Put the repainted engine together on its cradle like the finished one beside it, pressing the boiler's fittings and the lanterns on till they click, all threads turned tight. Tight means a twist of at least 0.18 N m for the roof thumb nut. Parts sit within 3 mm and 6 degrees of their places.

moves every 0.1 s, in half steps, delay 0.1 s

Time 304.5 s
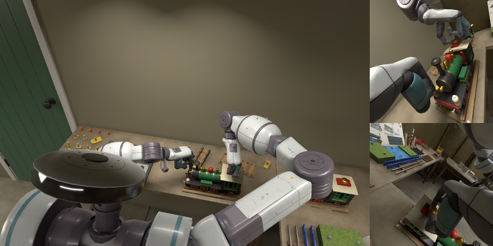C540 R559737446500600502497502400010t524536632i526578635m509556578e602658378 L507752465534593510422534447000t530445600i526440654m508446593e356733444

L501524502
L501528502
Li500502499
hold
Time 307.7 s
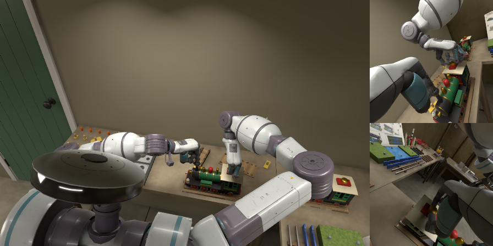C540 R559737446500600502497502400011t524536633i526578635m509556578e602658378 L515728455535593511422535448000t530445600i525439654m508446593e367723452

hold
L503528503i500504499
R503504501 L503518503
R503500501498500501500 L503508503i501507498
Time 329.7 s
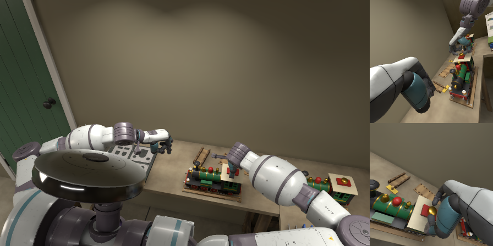C540 R560736446502600499522501598017t524532633i526585635m509555593e617671323 L481721462533594510422534447000t530445600i526441653m508446593e331712441

R501500504501428504500
R501498502501428504500
R501498502500428504500
R499498503500428504500
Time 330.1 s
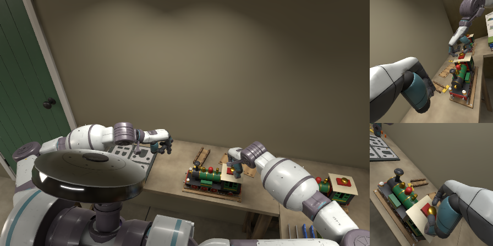C540 R560736446502600500471501596017t524532633i526585635m509555593e617673320 L481721462533594510422534447000t530445600i526441653m508446593e332712441

R498500505500428504500
R499500503499428503500
R499500503499426503500
R499500503499422503500
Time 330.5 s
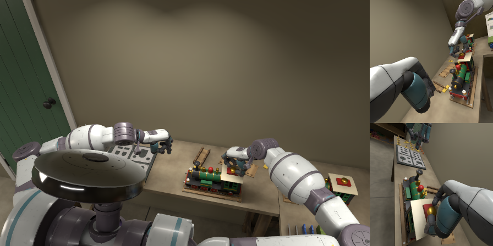C540 R560736447501600500428501570017t524532633i526585635m509555593e617671327 L481721462533594510422534447000t530445600i526441653m508446593e332712441

R497500503499418503500
R496500501499412503500e486482589
R496500501496406501500
R496498501496398501500e479478608
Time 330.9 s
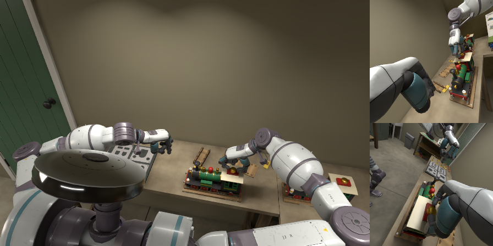C540 R560736447500600501402500517017t524532633i526585635m509555593e615669343 L481721462533594510422534447000t530445600i526441653m508446593e332712441

R496500500498392501500
R496500500497388499500e466480615
R497500499497386499500e460474609
R497498499497386499500e458468599
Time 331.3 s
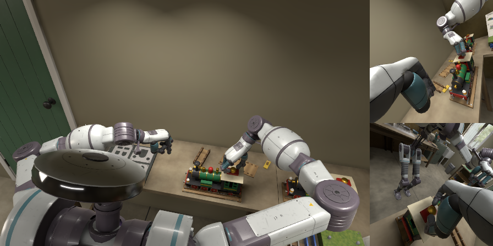C540 R559736447500600501417501445017t524532633i526585635m509555593e609665364 L481721462533594510422533447000t530445600i526441653m508446593e332712441

R497498499497386499500
R499498496497386497500e464478569
R499500496497388497500
R499498498499402496500e480484533
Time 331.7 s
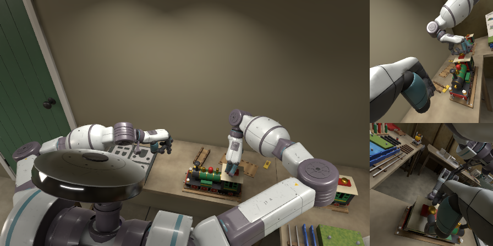C540 R559736446499600501482500402017t524532633i526585635m509555593e603661377 L481721462533594510422533447000t530445600i526441653m508446593e332712441

R499500498499424498500
R501498497499454498500
hold
R500500500499496498500
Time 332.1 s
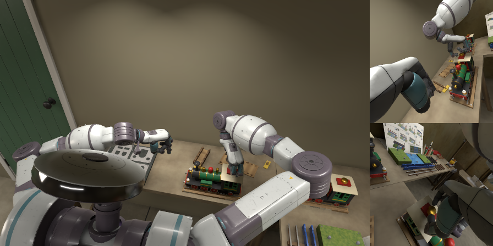C540 R559736446500600500528500404017t524532633i526585635m509555593e601660379 L481721462533594510422534447000t530445600i526441653m508446593e332712441

hold
hold
R500504500
R502510499i500499500
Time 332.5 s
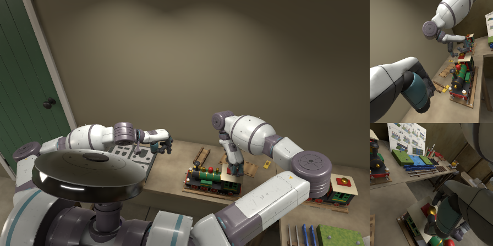C540 R559736446500600500528500404017t524532633i526585635m509555593e601660379 L481721462533594510422534447000t530445600i526441653m508446593e332712441

Rt500504500i500496500
R500504500i500495500
Rt500504500i500495500
Ri501495500
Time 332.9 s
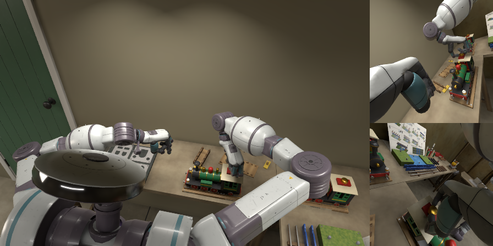C540 R559737446500600500528500404013t524535633i526581635m509555593e601661379 L481721462533594510422534447000t530445600i526441653m508446593e332712441

Rt500499500i500499499
Rt500502499i500497498m500500497
Rt501505498i501495497m500499496
hold
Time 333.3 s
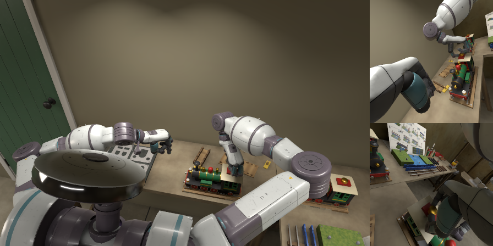C540 R559737446500600500528500404012t524535633i526580635m509555591e601661379 L481721462533594510422534447000t530445600i526441653m508446593e332712441

Rt500506498i501493498m500500496
Rm500500496
Rm500500496
Rt501506498m500500496
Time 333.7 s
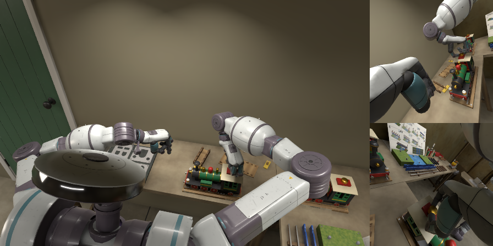C540 R559737446500600500528500404010t524536633i526579635m509554586e601661379 L481721462533594510422534447000t530445600i526441653m508446593e332712441

R500500500500502500500m500500496
R500500500500520500500e498496501
R501500502500544500500m500500497
R499500503500572500500
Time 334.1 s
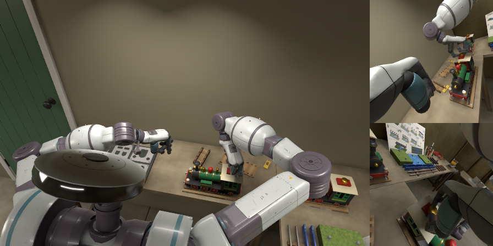C540 R559737446500600500519500402010t524536633i526579635m509554582e601660379 L481721462533594510422534447000t530445600i526441653m508446593e332712441

R499500503500596500500m500501498e519514471
R501500504500608500500e525510459
R501500504500612500500
R501500502500610500500e535514429
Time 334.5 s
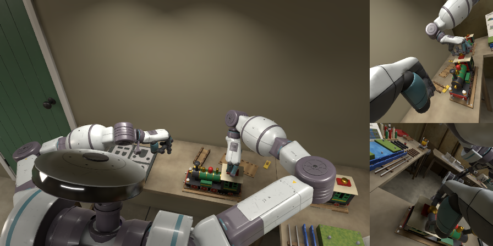C540 R559737446501600500454500411010t524536633i526579635m509555579e606663371 L481721462533594510422534447000t530445600i526441653m508446593e332712441

R501500504503608501500
R501500504503602501500e534512410
R503500501503596501500
R503500501503588501500e526510409 Le501498502
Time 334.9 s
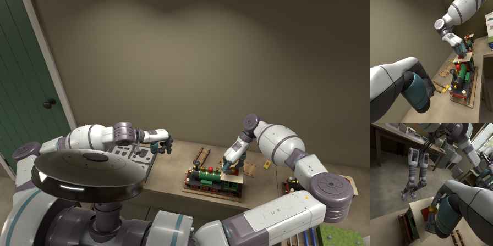C540 R559737447501600499406501466010t525536633i526579635m509555579e612666355 L481721462533594510422534447000t530445600i526441653m508446593e331712441

R503500501503580501500
R503500501503572501500
R503500501503568501500
R503500501503564501500
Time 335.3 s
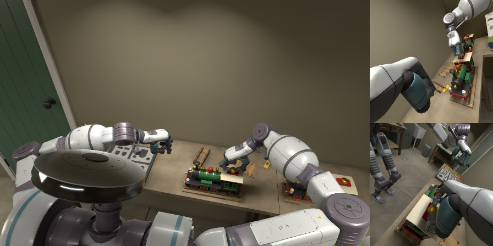C540 R560737447501600499402501521011t525536633i526579635m509555579e616669339 L481721462533594510422534447000t530445600i526441653m508446593e331712441

R502500499502560499500e505508440
R502500499502556499500 Le502508499
R502500499502556499500
R502502499500556500500
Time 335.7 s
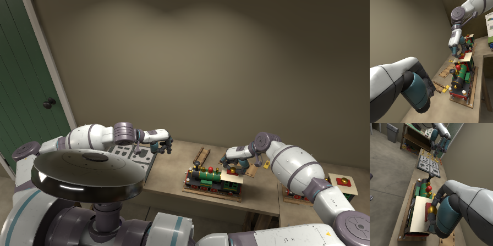C540 R560737447501600500419501559011t525536633i526578635m509555579e617671328 L481721462533594510422534447000t530445600i526441653m508446593e332713441

R503500501500554500500
R503500501502554499500
R500500500502554499500
R501500497500554500500e500502478
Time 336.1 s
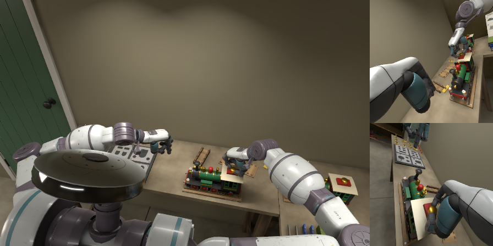C540 R560737447501600500448501585011t525536633i526578635m509555579e617673321 L481721462533594510422534447000t530445600i526441653m508446593e332713441

R502500499500554500500
R501500502502552499500
R500502500500552500500
R500500500499554498500
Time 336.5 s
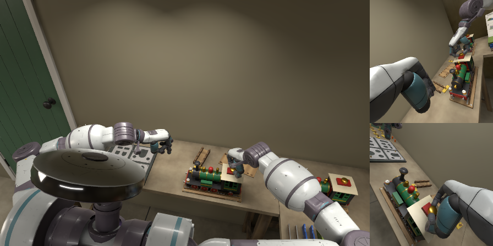C540 R561737447500600500483500598011t524536633i526578635m509555579e617673319 L481721462533594510422533447000t530445600i526441653m508446593e332712441

R500500500499556498500
R500500500499556498500e500482528 Le501500502
R499502498499558498500
R500500500499562498500
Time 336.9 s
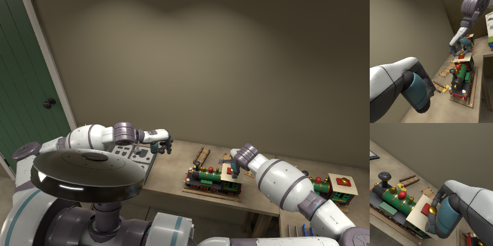C540 R561737446500600500522500598011t524536633i526578635m509555579e617671324 L481721462533594510422533447000t530445600i526441653m508446593e332712441

R500500500499568498500
R500500500499574498500e490462581
R499500498497578497500
R499500498497584497500
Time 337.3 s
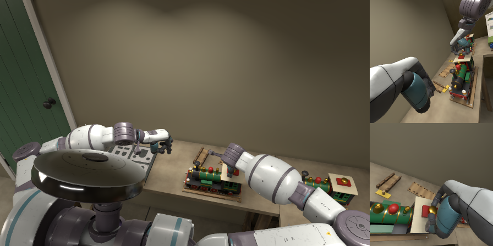C540 R560737446499600501565500576011t524536633i526578635m509555579e615665338 L481721462533594510422533447000t530445600i526441653m508446593e332713441

R497502499497588497500e473464615
R497500499497590497500e468460613
R497500499497590497500
R497500499497590497500
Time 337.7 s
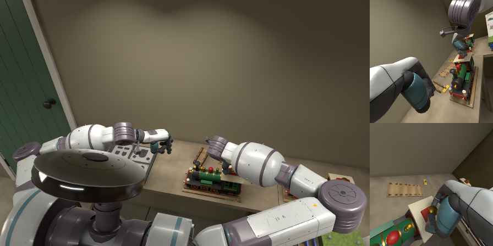C540 R560737446499600502597500525011t524536633i526578635m509555579e610659359 L481721462533594510422533447000t530445600i526441653m508446593e332713441

R497500499496588500500e464490586
R497500499496580500500e465472571
R498498501496570500500e466464558
R498498501496546500500
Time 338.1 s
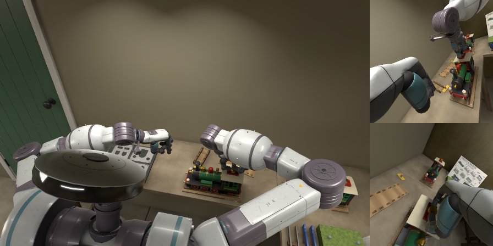C540 R560737445500600501594500467011t524536633i526578635m509555579e604655372 L481721462533594510422533447000t530445600i526441653m508446593e332712441

hold
hold
R499500498498500501500
hold
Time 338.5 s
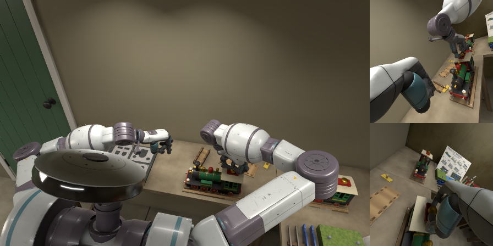C540 R560737445500600500589500454011t524536633i526578635m509555579e603654374 L481721462533594510422534447000t530445600i526441653m508446593e332713441

Rt501505498i501495498m500501499
Rt500502499i500498499
Rt500499500i500501500m500499500
Rm500499501
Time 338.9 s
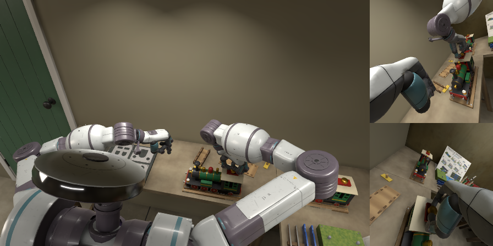C540 R560737445500600500589500454011t524536633i526579635m509556579e603654374 L481721462533594510422534447000t530445600i526441653m508446593e332713441

Rt500499500
Rt500499500i500501500
Rt500497500i500502500
Rt500495500i499504499
Rt500497500i499503500
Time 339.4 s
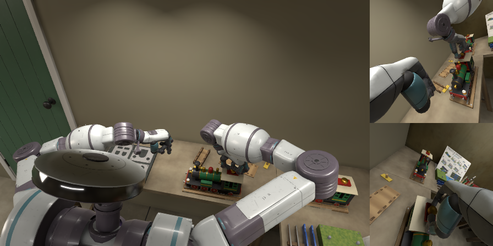C540 R560737445500600500589500454016t524532633i526582635m509555580e603654374 L481721462533594510422534447000t530445600i526441653m508446593e332713441

Rt501500500m500499506
Rt500502500i500501500m500499509
R500496500t500501500m500499509
R500492500500498500500m500501507
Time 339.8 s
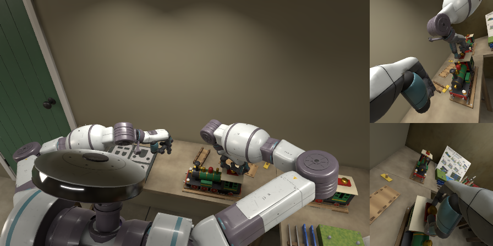C540 R560737445500600500589500454017t524532633i525584635m509554588e603654374 L481721462533594510422534447000t530445600i526441653m508446593e332713441

R500494500500480500500
R500498500500456500500m500501503
R502500499500426500500e522500451
R504500499501404502500
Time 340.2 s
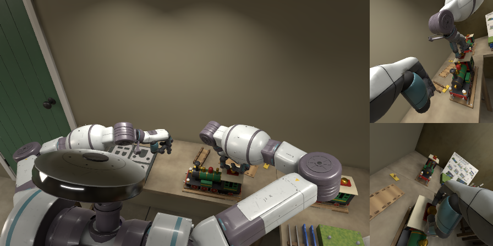C540 R560736446500600499598500481018t524532633i526585635m509555593e605654370 L481721462533594510422534447000t530445600i526441653m508446593e332713441

R504498499501390502500e540514397
R504500499501388502500
R503500501503390501500e544538366
R503502501503394503500
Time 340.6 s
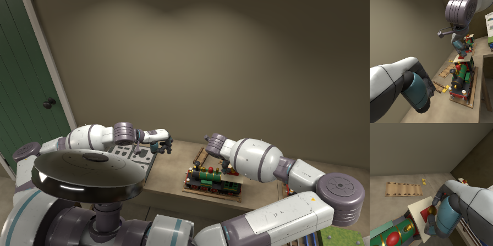C540 R560736446501600498584500555018t524532633i526585635m509555593e613659348 L481721462533594510422534447000t530445600i526441653m508446593e332713441

R501500502501400504500
R501500502501408504500
R501498504503416503500
R501498504504422505500
